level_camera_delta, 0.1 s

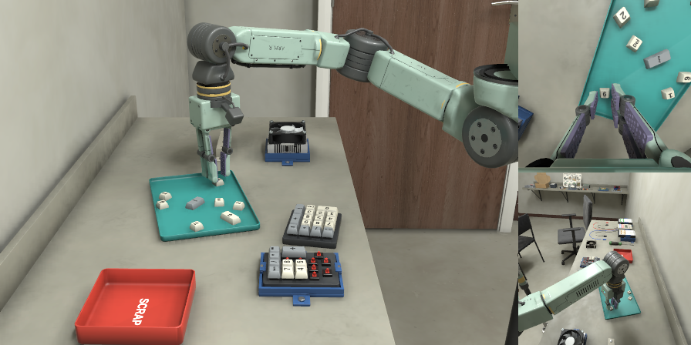R -87 461 1107, 0 100 0, -83 0 -56, 22. Base. Camera 498, 0 39 92, 100 1 0

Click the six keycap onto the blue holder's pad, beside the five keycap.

R500508500 B500500500
